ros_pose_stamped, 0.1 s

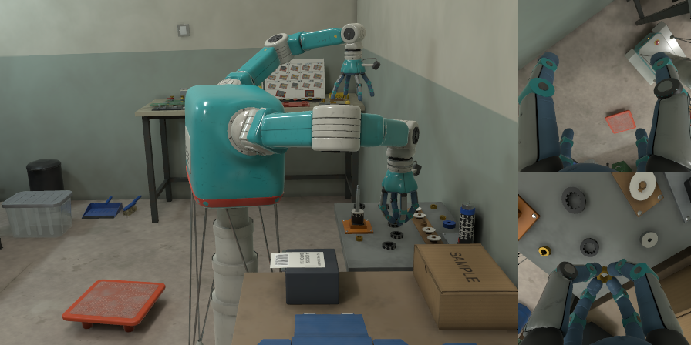R 359 -399 86, 0 0 -100, -14 -99 0, 13, tips 0 -14 122, 14 0 122, 0 12 123, -13 0 122. L 489 275 296, 0 0 -100, 0 -100 0, 126, tips 0 73 123, 73 0 123, 0 -73 123, -73 0 123. Base. Camera -206 -1588 583, 18 95 -28, 98 -19 -4
right_pose: {position: {x: 0.3592, y: -0.3987, z: 0.0857}, orientation: {x: 0.998, y: -0.069, z: 0.000, w: 0.002}}
right_gripper: {position: 0.0129}
right_thumb: {thumb_x: 0.0000, thumb_y: -0.0141, thumb_z: 0.1223}
right_index: {index_x: 0.0138, index_y: 0.0000, index_z: 0.1221}
right_middle: {middle_x: 0.0000, middle_y: 0.0123, middle_z: 0.1228}
right_ring: {ring_x: -0.0128, ring_y: 0.0000, ring_z: 0.1220}
left_pose: {position: {x: 0.4887, y: 0.2745, z: 0.2956}, orientation: {x: 1.000, y: 0.001, z: 0.000, w: 0.001}}
left_gripper: {position: 0.1261}
left_thumb: {thumb_x: 0.0000, thumb_y: 0.0727, thumb_z: 0.1231}
left_index: {index_x: 0.0728, index_y: 0.0000, index_z: 0.1231}
left_middle: {middle_x: 0.0000, middle_y: -0.0728, middle_z: 0.1231}
left_ring: {ring_x: -0.0728, ring_y: 0.0000, ring_z: 0.1231}
base: {forward: 0.0000, left: 0.0000, turn_left: 0.000}

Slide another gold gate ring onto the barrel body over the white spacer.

right_pose: {position: {x: 0.3483, y: -0.3513, z: 0.1184}, orientation: {x: 0.976, y: -0.216, z: -0.001, w: 0.002}}
right_gripper: {position: 0.0000}
right_thumb: {thumb_x: 0.0000, thumb_y: -0.0063, thumb_z: 0.1182}
right_index: {index_x: 0.0027, index_y: 0.0000, index_z: 0.1169}
right_middle: {middle_x: 0.0000, middle_y: -0.0004, middle_z: 0.1165}
right_ring: {ring_x: -0.0011, ring_y: 0.0000, ring_z: 0.1159}
left_pose: {position: {x: 0.4890, y: 0.2749, z: 0.2956}, orientation: {x: 1.000, y: 0.001, z: -0.001, w: 0.001}}
